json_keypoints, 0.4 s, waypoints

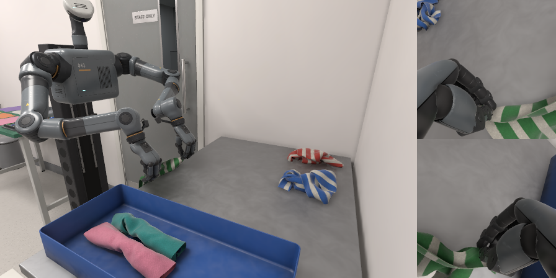R 612 -199 860, -24 0 -97, 97 0 -24, 0, tips 16 45 121, 24 57 124, 6 55 124, -13 51 121. L 614 13 860, -24 0 -97, -97 0 24, 0, tips 17 -50 119, 24 -56 124, 6 -58 125, -13 -52 121. Base. Camera 1166 -758 1260, -45 83 -32, 88 48 0
{"right": {"points": [641.5, -198.9, 976.6, 602.5, -198.9, 862.6, 621.9, -198.8, 857.8], "thumb": [16.1, 45.2, 120.7], "index": [24.4, 56.6, 124.3], "middle": [5.6, 55.3, 124.0], "ring": [-12.9, 51.1, 121.0]}, "left": {"points": [642.9, 12.9, 976.4, 603.9, 12.8, 862.5, 623.3, 12.7, 857.6], "thumb": [16.7, -49.9, 118.9], "index": [24.3, -55.5, 123.8], "middle": [5.6, -58.2, 124.6], "ring": [-13.0, -52.4, 121.4]}, "base": [0.0, 0.0, 0.000]}

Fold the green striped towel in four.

{"right": {"points": [678.4, -198.8, 969.8, 632.8, -198.5, 858.3, 651.9, -198.4, 852.3], "thumb": [19.6, 62.2, 112.7], "index": [23.4, 43.1, 118.7], "middle": [5.6, 49.2, 120.9], "ring": [-13.0, 50.8, 121.0]}, "left": {"points": [680.1, 12.4, 969.8, 634.2, 11.9, 858.5, 653.3, 11.9, 852.5], "thumb": [19.9, -65.6, 110.8], "index": [23.3, -41.3, 117.6], "middle": [5.6, -48.3, 120.2], "ring": [-13.3, -53.2, 121.4]}}
